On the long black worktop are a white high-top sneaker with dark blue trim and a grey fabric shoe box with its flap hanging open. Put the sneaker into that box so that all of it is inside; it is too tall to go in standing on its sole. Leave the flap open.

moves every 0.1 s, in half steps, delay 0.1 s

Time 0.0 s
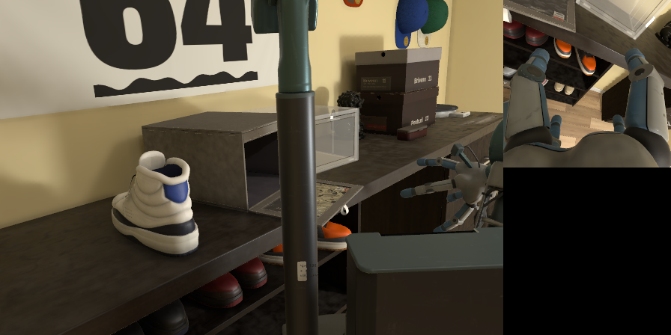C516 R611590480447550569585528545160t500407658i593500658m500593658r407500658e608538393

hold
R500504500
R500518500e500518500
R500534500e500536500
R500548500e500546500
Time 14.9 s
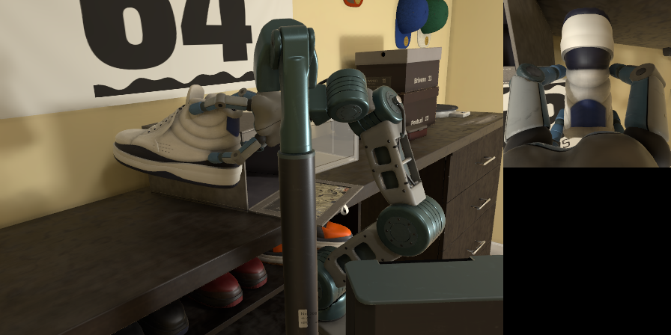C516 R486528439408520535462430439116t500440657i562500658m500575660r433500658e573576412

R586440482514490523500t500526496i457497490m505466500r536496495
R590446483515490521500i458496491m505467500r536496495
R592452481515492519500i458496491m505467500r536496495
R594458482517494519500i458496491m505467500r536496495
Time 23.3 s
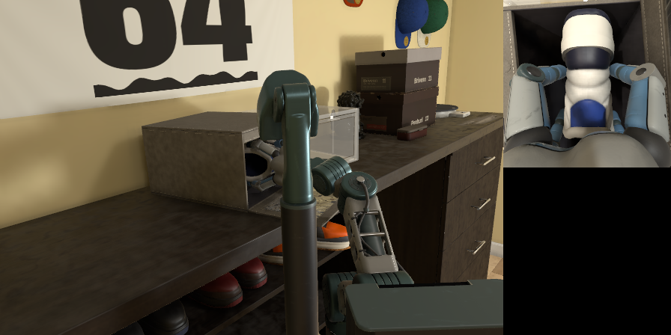C516 R505566506449506586437566458116t500441657i562500658m500576659r433500658e549601394

R468498521502500500500t501525496i460493492m512473501r527493498
R473498518t501525496i460493492m512473501r527493498
R484498513t501525496i460493492m512473501r527493498
R491498507t501525496i460493492m512473501r527493498
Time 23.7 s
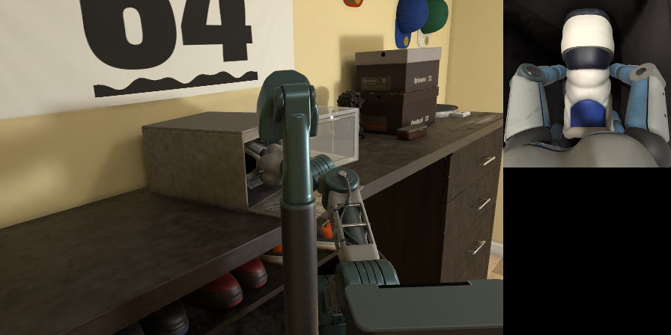C516 R498567510449507586438566457116t500441657i562500658m500576659r433500658e544597395

Rt501525496i460493491m512473501r527493497
Rt501525496i460493491m512473501r527493497
Rt501525496i460493491m512473501r527493497
Rt501525496i460493492m512473501r527493498
R498498502500500500500t501523496i463497493m507474501r524497498
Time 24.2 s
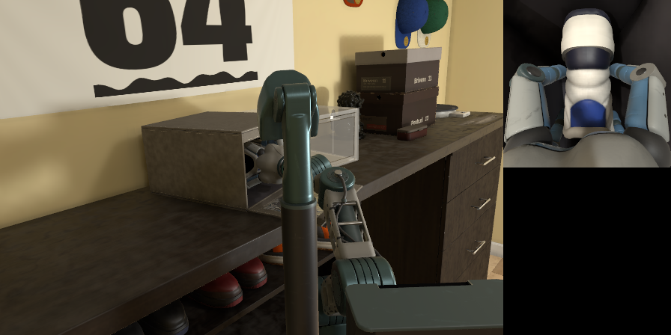C516 R498567511449507586438566458116t500441657i562500658m500576659r433500658e543597395

Rt500510499i483497499m504489501r511497500
Rt500499500i501500500m500501500r499500500
Rt500498500i503500500m500503500r498500500
Rt500496500i504500500m500504500r496500500
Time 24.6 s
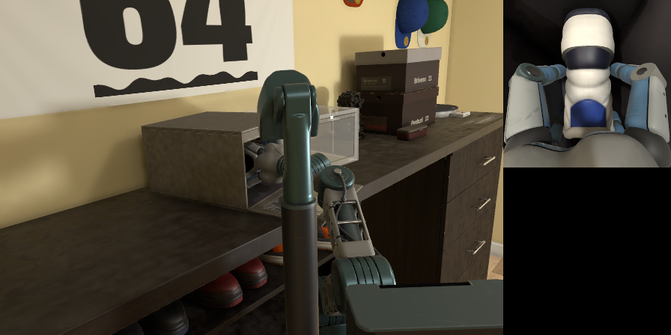C516 R498566511449508586438566457120t500439657i565500657m500578658r431500658e543597396

R500502500502500500500t500481500i514500500m500514500r487500500
R500502500t500473500i524500499m500515499r477500499
Rt500479500i525500498m500514498r484500500
Ri519500498m500508498r493500500
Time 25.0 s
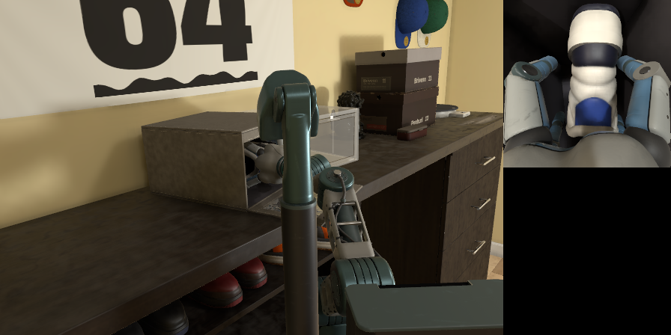C516 R498566511449507586438566458160t500414657i587500657m500595657r413500658e543597395

Ri503500500m500504499
Ri495500501r501500500
Ri492500501m500498501
Rm500496502
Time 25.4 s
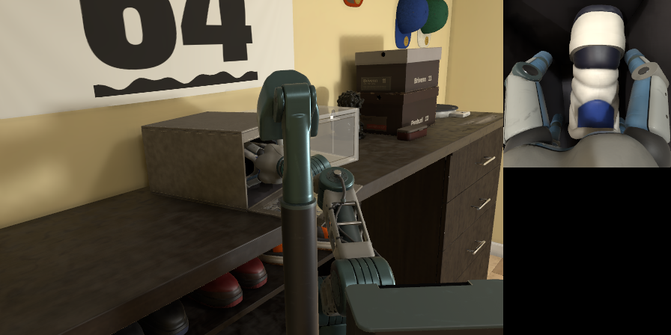C516 R498566511449507586438566458160t500412657i589500657m500600655r413500658e543597395

R503500496i498500500m500495502
R508500487m500495502
R517500474m500495501
R523498461m500496501
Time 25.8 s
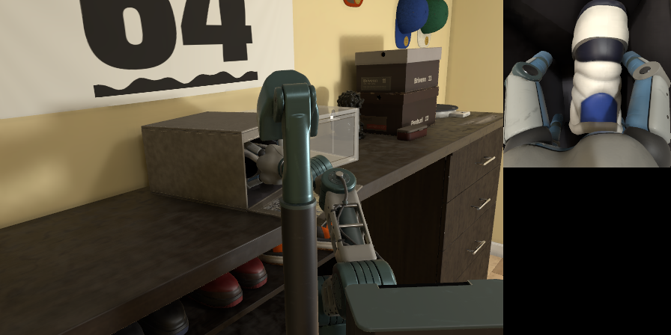C516 R499567508449507586437566458160t500412657i588500657m500595657r413500658e544600394

R528498452m500496501
R531498448i498500501m500499500
R535500447i499500501
R542500446m500501500
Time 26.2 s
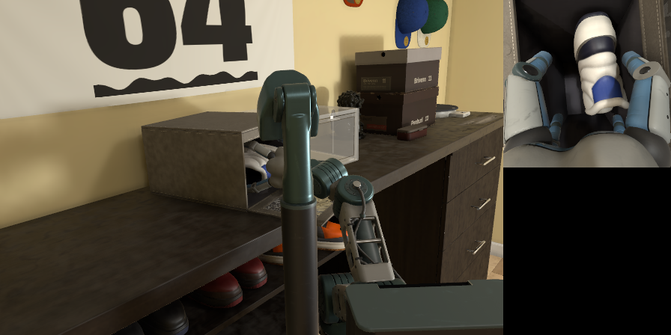C516 R506566497449506586437566458160t500412657i587500657m500592658r413500658e552608390

R552500444
R563500442t500497500i504500500r496500500
R571498441m500498500
R575494442t500497500i504500500
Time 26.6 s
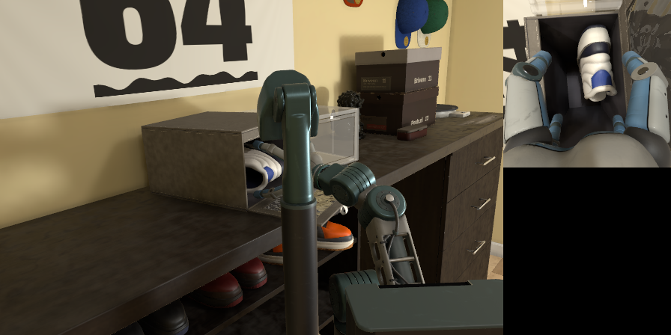C516 R519566485449506586437566458160t500410657i590500658m500593658r410500658e568617388

R574486446t500497500i504500500m500501500r497500500
R569478451t500497500
R555478465
R538484478
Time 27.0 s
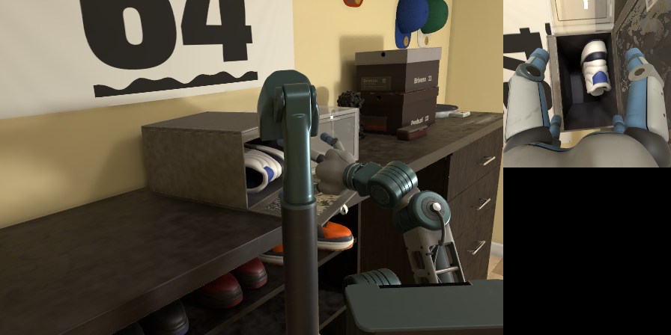C516 R533563474449506586438566458160t500406657i594500658m500594658r407500658e584619387

R520490489
hold
hold
hold
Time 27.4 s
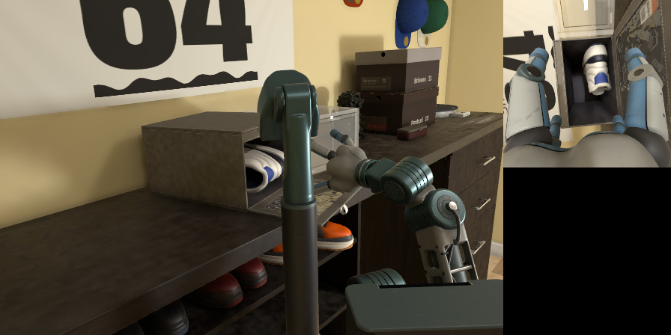C516 R535561473449507586438566458160t500406657i594500658m500594658r407500658e586619387

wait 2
R498502502
hold
R500500500
hold
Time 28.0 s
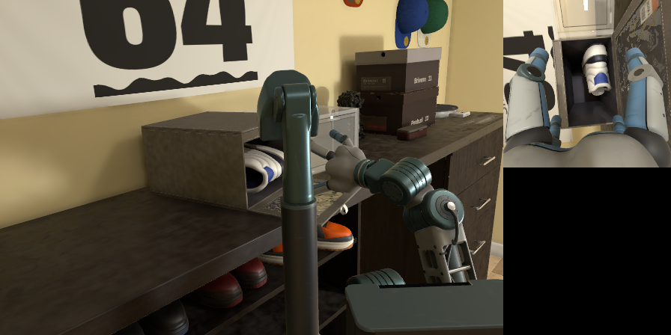C516 R535562473449507586438566458160t500406657i594500658m500594658r407500658e586619387

hold
hold
hold
hold
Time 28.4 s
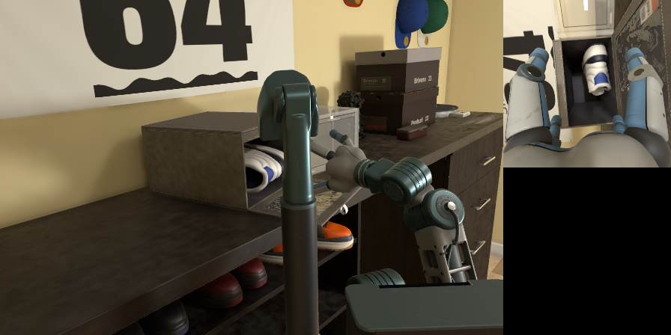C516 R535561473449507586438566458160t500406657i594500658m500594658r407500658e586619387

hold
hold
hold
hold
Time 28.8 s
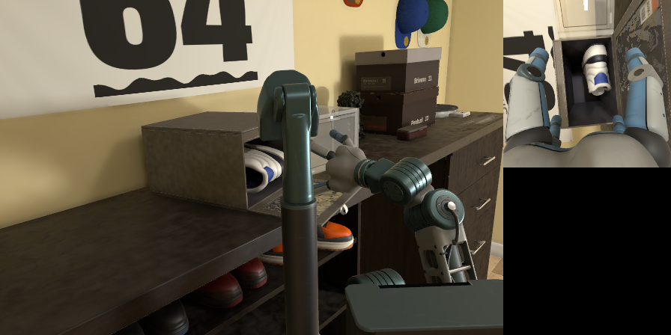C516 R535561473449507586438566458160t500406657i594500658m500594658r407500658e586619387

done
